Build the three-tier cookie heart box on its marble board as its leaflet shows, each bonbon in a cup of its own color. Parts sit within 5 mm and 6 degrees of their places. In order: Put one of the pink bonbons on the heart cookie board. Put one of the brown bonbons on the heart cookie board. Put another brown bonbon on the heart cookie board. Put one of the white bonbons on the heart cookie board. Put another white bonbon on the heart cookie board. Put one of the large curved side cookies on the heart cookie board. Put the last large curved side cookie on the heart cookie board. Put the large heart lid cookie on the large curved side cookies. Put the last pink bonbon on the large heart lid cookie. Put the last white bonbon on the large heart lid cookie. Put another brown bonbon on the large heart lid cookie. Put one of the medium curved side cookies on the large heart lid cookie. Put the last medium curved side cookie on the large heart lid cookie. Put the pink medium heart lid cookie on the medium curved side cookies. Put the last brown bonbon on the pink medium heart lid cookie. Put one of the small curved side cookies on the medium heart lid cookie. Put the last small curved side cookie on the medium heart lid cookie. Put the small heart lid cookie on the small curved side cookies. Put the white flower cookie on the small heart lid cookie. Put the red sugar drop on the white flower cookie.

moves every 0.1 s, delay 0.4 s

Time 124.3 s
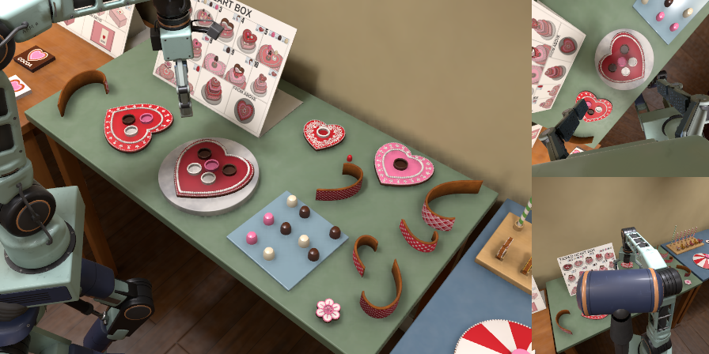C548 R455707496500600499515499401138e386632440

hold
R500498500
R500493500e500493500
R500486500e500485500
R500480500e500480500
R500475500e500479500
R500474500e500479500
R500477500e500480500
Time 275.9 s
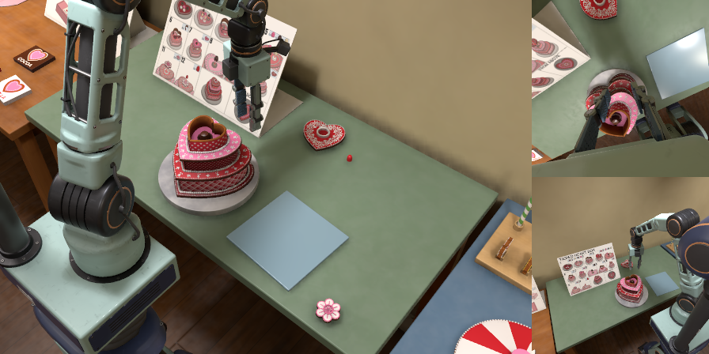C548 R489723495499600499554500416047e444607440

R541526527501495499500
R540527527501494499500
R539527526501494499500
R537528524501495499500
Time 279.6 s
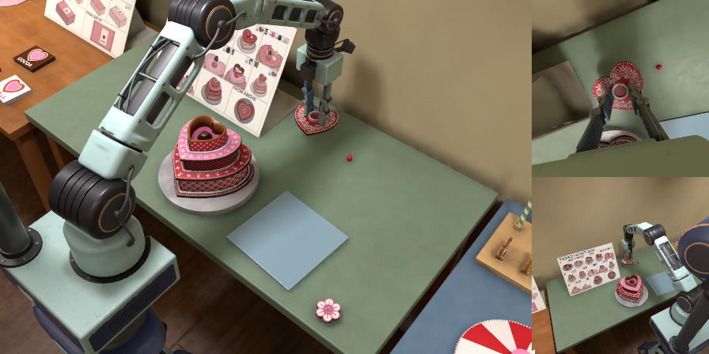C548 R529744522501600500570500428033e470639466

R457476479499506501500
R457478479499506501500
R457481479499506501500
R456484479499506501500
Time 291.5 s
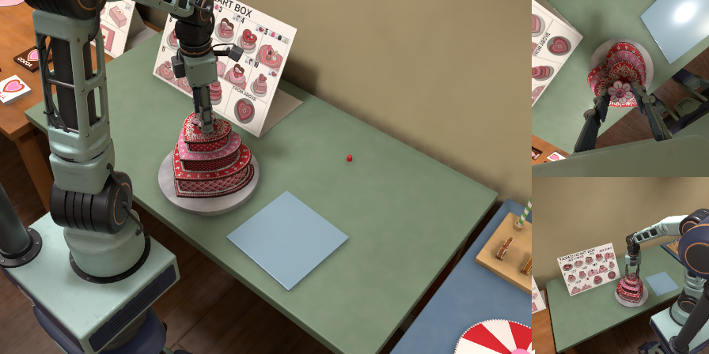C548 R464720491500600499532499405049e432600426

hold
hold
hold
hold
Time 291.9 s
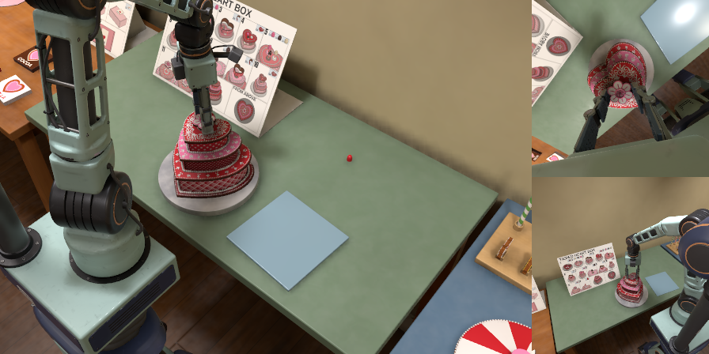C548 R464721491501600499532499405051e432601427

R500493500
R501486500
R503479500
R508477501
R518483503
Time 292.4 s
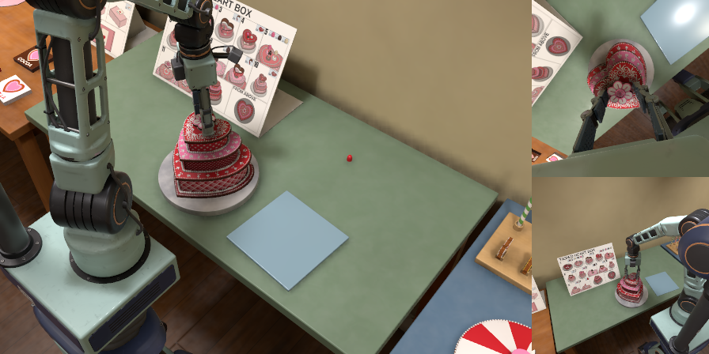C548 R464721491501600499532499405057e432601427

R528494504500499501469
R538508506e509507525
R545518507500499500500
R546524508500498499500
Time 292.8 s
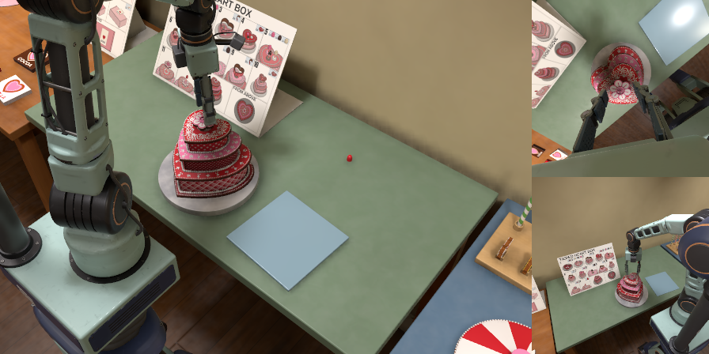C548 R467712492501600499532499405057e432600423

R547527507
R545528507500499500500
R544529507500498500500
R544529507
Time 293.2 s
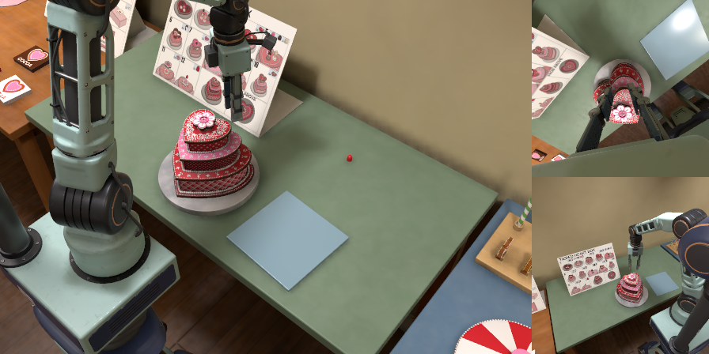C548 R484717494500600499534499406029e436602432

R543529507501499499500
R543529506501499499500
R543530507501499499500
R544529507501498499500
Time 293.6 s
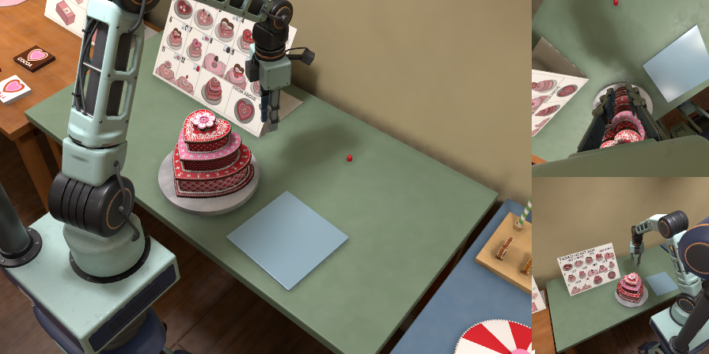C548 R501728497499600498536499407026e447611447

R543528507
R544528507501499499500
R544527507501499499500
R543522507501499499500
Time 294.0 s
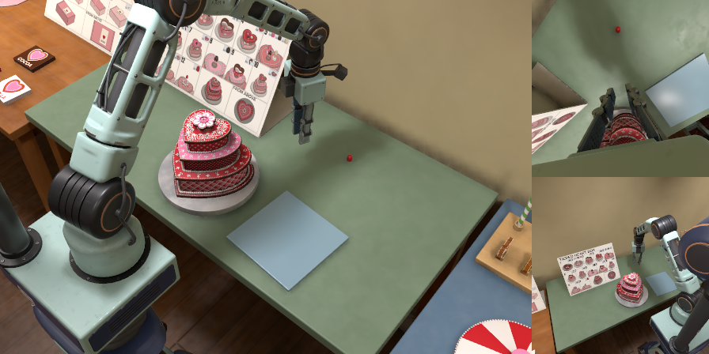C548 R522742500499600498537499407026e461623456

R538517506501499499500
R528510505
R518505503500499499500
R508500502
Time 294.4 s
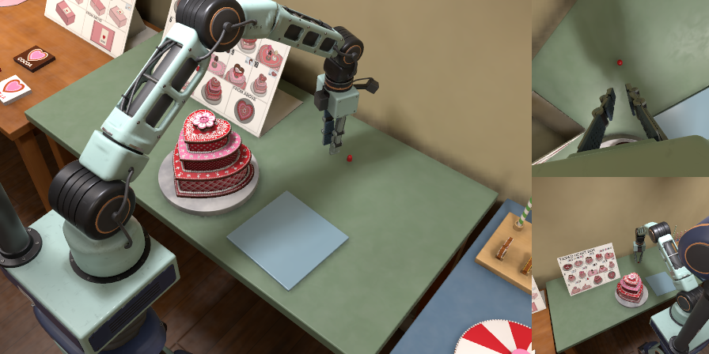C548 R539753502499600499539499408026e476639461

hold
hold
hold
R500504500
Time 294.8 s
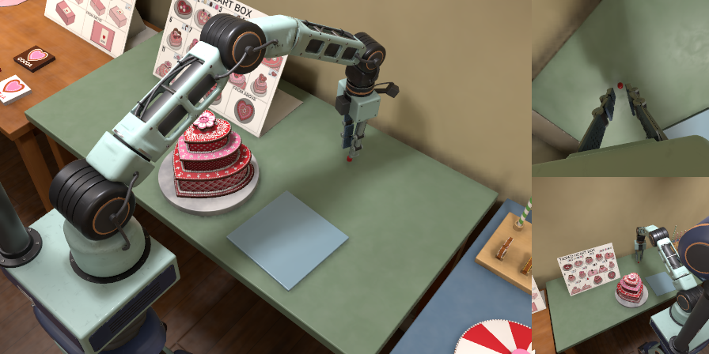C548 R553758504499600499541499409026e485651462

R499509500
R499513500501500500500
R500513501
R500511500
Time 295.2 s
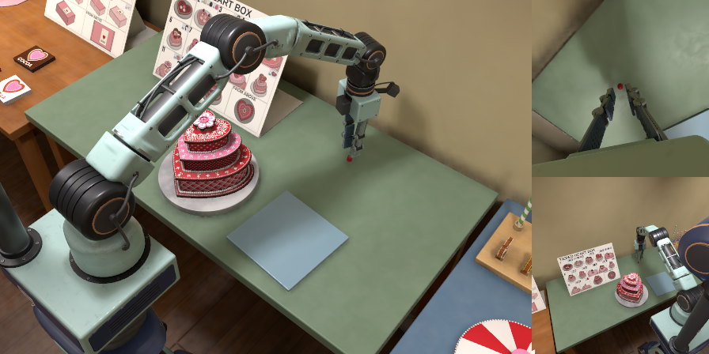C548 R553758504500600499541499409026e485651462

R500509500
R500505500
R500502500
hold
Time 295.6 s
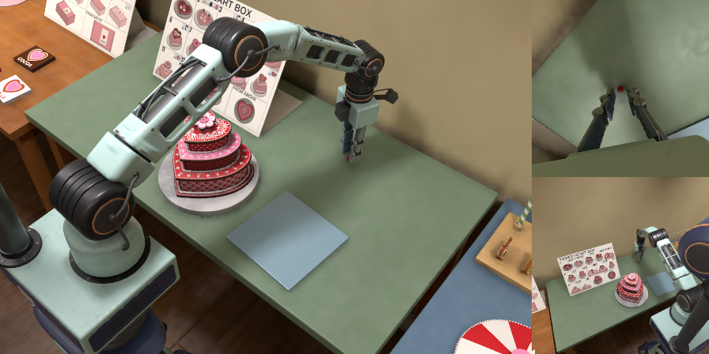C548 R552763504500600500541500409026e486653463

R500500500500500500486
R500500500
hold
hold
hold
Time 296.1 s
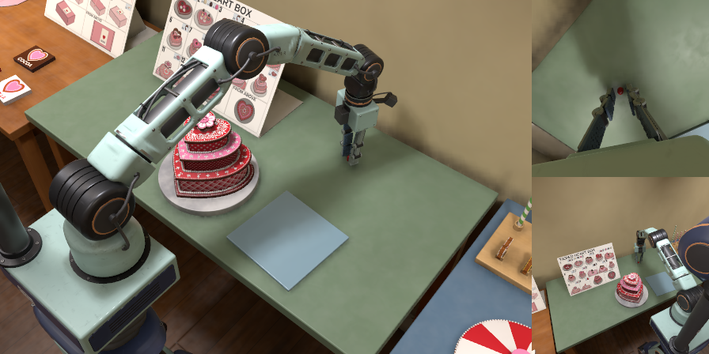C548 R552765504500600500541500409026e486655463

hold
R499494500
R497485500
R488474498
R478467496500499500500
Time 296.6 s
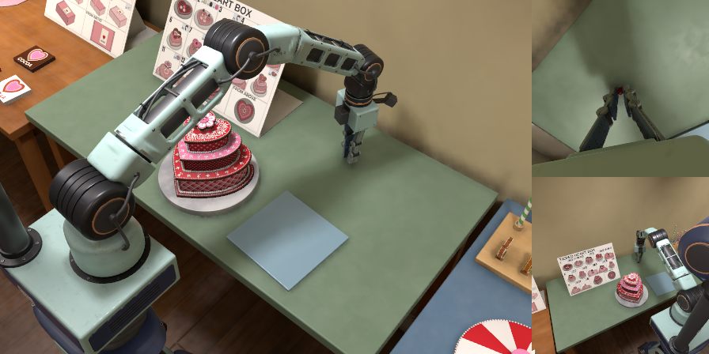C548 R552765504500600500541500409013e486655463

R468463495500498500500
R462464494499498501500
R458466493499498501500
R456467493499497500500
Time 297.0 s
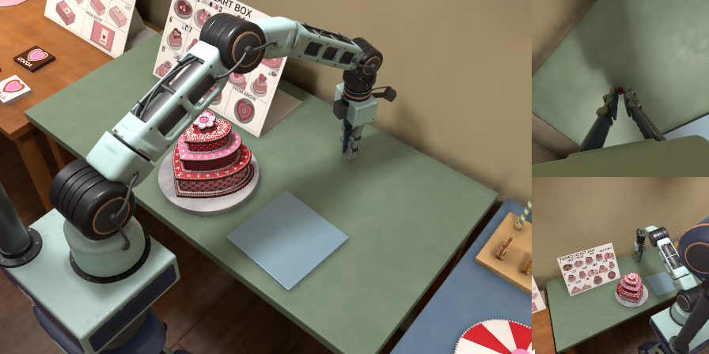C548 R550759504500600500541500409013e483649462

R454469493
R453471494499498501500
R453472493499497501500
R453473493499497501500
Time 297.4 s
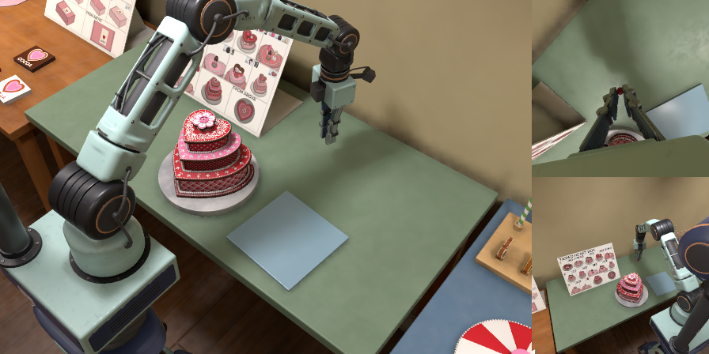C548 R537745502500600500543500410013e471631458

R451474493500498501500
R451475492500498501500
R451477492499497501500
R450478493499497501500
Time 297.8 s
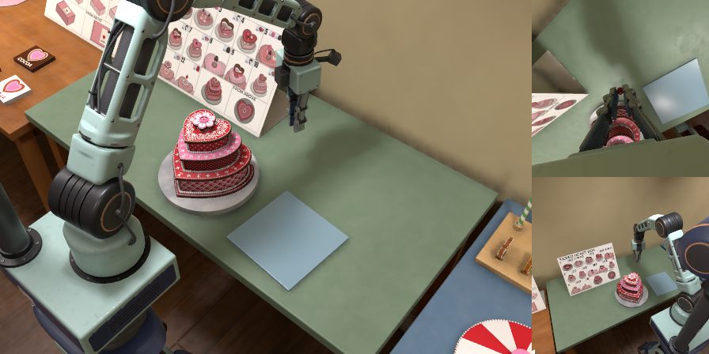C548 R515731499501600500547499412013e455616450

R449480493499497501500
R449483492499497501500
R453490493
R460497494499498501500
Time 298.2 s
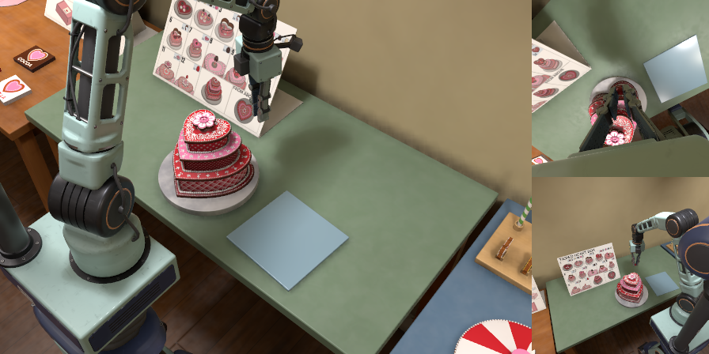C548 R493719496501600501550500414013e442605437

R474504496
R487508498
R496506500500500501500
hold
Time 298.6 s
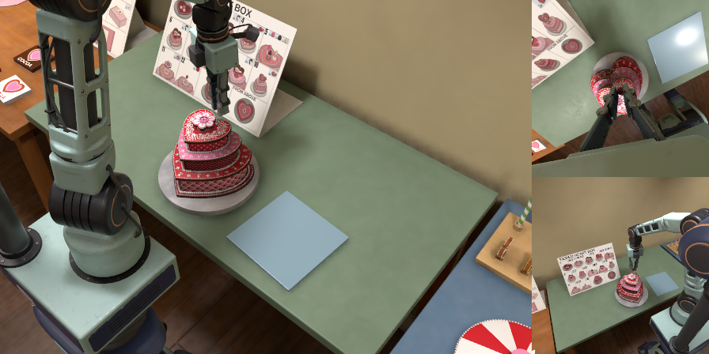C548 R472712492501600500554499416013e433600425

R500500500
hold
hold
R500502500
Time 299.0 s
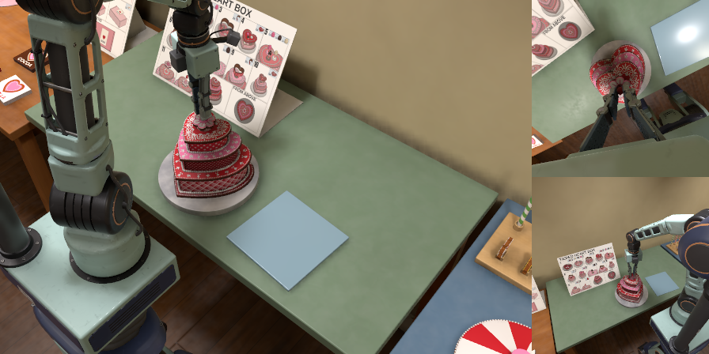C548 R464714491501600500555499416013e431599422

R499504500
R499504500
R500504501
R500504501
R500504500
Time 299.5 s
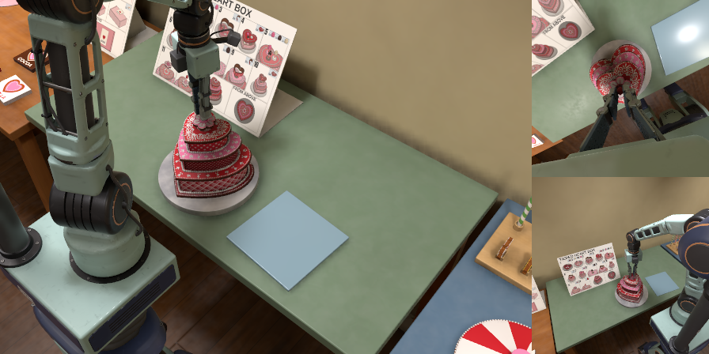C548 R464715491500600500555500416013e432600423

hold
R500502500500500500508
hold
R500500500
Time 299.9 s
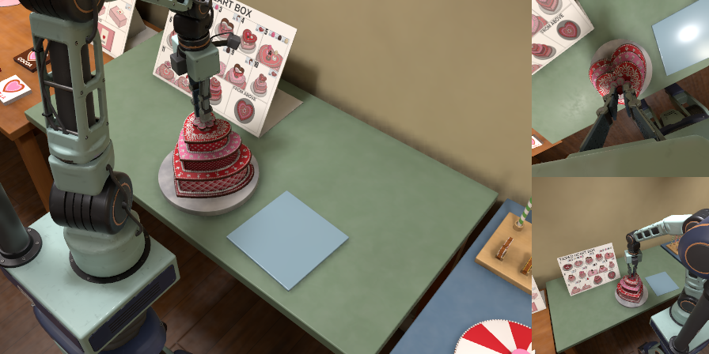C548 R464717491500600500555500416013e432600424

hold
hold
hold
hold
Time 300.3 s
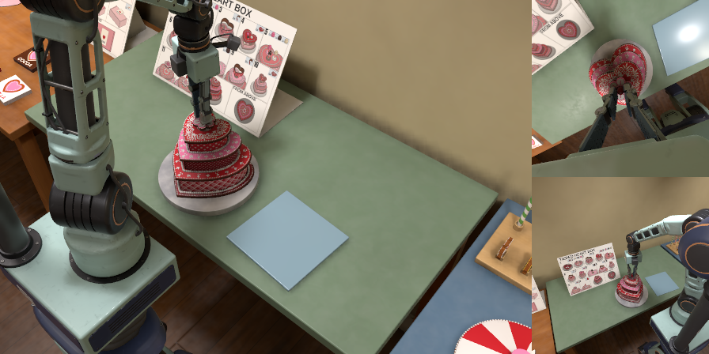C548 R464717491500600500555500416017e432600424

hold
R500493500
R500485500500500500540
R501471502500500500540
R502460504500500500540
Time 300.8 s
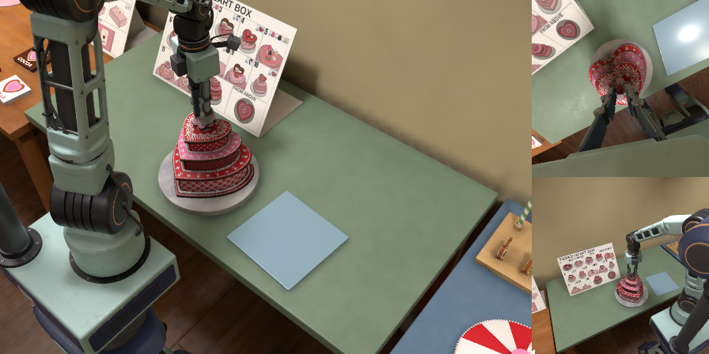C548 R464717491500600500555500416021e432600424

R503456506500500500540
R503458507499500500540
R503469507499500500540
R503481506500499500527
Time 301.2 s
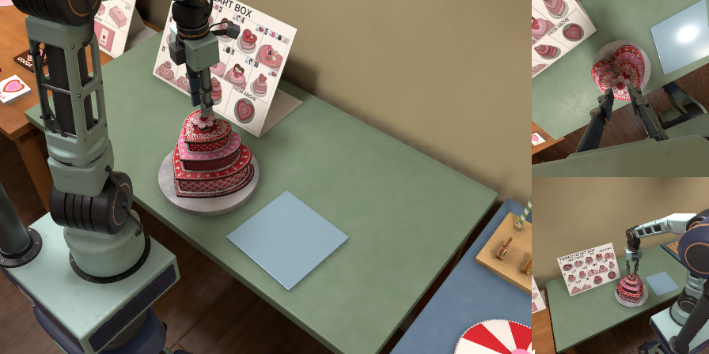C548 R464708492500600500555500416039e431599421

R502492503
hold
hold
hold
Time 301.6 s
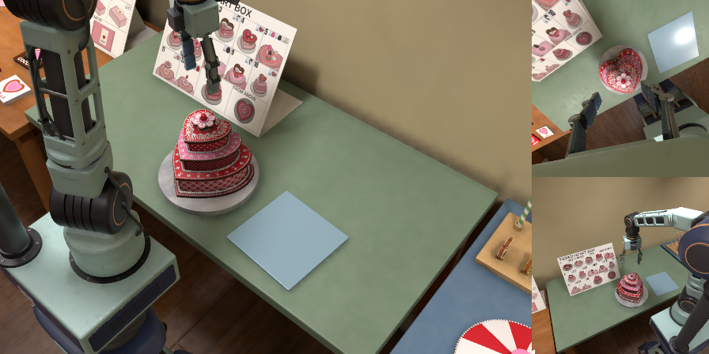C548 R465693495501600500555499416088e430599417

hold
hold
hold
hold
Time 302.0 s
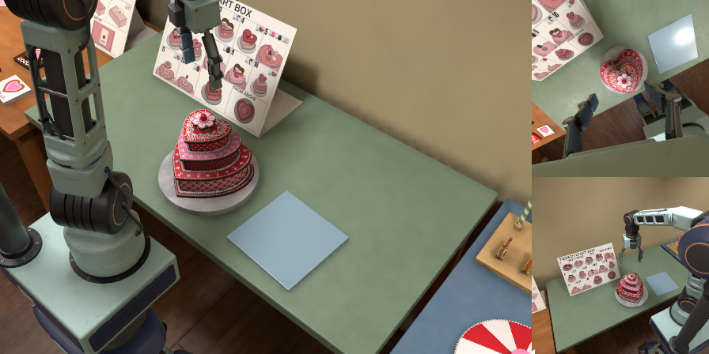C548 R466691495500600500556499417100e430599417

hold
hold
hold
hold
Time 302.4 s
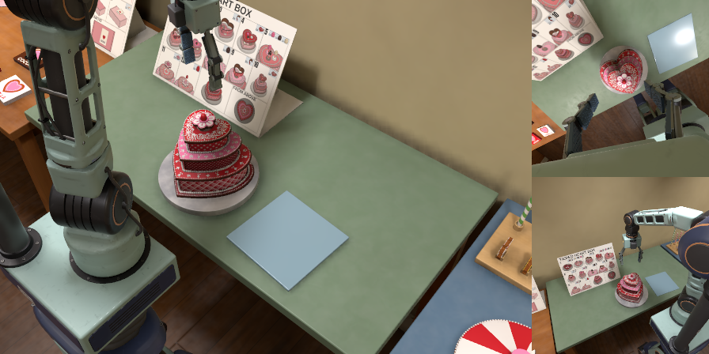C548 R466691495500600500555499417100e430599417

done
